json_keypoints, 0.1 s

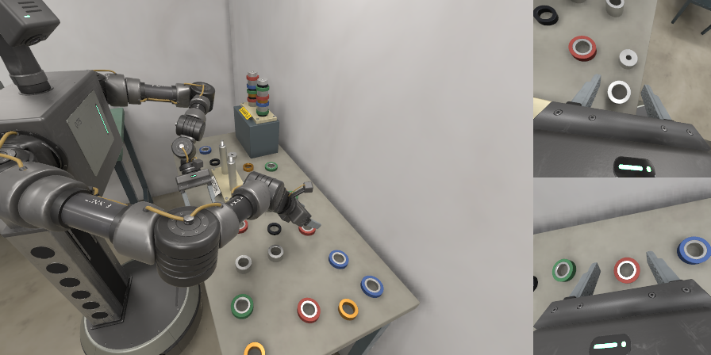R 728 -217 68, 69 17 -71, 24 -97 0, 82. L 391 -96 62, 17 -69 -71, -97 -24 0, 72. Base. Camera 457 -729 667, 19 76 -62, 97 -23 1
{"right": {"points": [645.2, -237.7, 152.5, 715.3, -167.8, 67.7, 739.7, -266.8, 67.5]}, "left": {"points": [371.6, -13.5, 147.0, 346.8, -106.7, 62.1, 436.2, -84.9, 61.8]}, "base": [0.0, 0.0, 0.000]}

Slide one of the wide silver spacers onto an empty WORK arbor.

{"right": {"points": [645.3, -237.7, 152.4, 715.4, -167.8, 67.6, 739.8, -266.8, 67.4]}, "left": {"points": [371.7, -13.6, 123.7, 350.4, -106.0, 38.8, 432.9, -85.9, 38.7]}}
